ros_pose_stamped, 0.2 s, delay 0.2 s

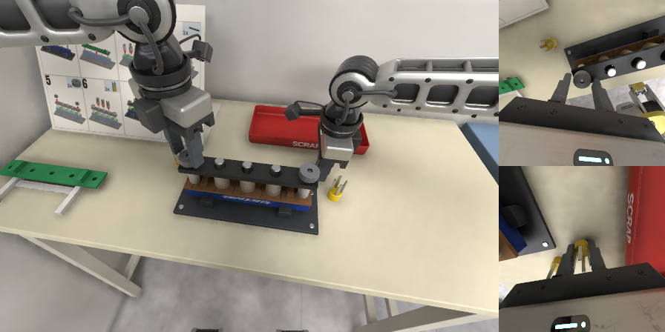R 440 -153 867, 0 0 -100, 99 -15 0, 25. L 380 109 980, 0 0 -100, -62 -79 0, 40. Base. Head 1 49. Camera 118 1 1250, 65 1 -76, 1 -100 0
right_pose: {position: {x: 0.4398, y: -0.1530, z: 0.8667}, orientation: {x: 0.757, y: 0.653, z: 0.000, w: 0.001}}
right_gripper: {position: 0.0250}
left_pose: {position: {x: 0.3802, y: 0.1094, z: 0.9798}, orientation: {x: -0.945, y: 0.327, z: 0.002, w: 0.000}}
left_gripper: {position: 0.0400}
base: {forward: 0.0000, left: 0.0000, turn_left: 0.000}
head: {pan: 0.014, tilt: 0.857}

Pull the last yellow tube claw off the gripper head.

right_pose: {position: {x: 0.4399, y: -0.1533, z: 0.8653}, orientation: {x: 0.757, y: 0.653, z: 0.000, w: 0.001}}
right_gripper: {position: 0.0150}
left_pose: {position: {x: 0.3802, y: 0.1095, z: 0.9703}, orientation: {x: -0.945, y: 0.327, z: 0.002, w: 0.000}}
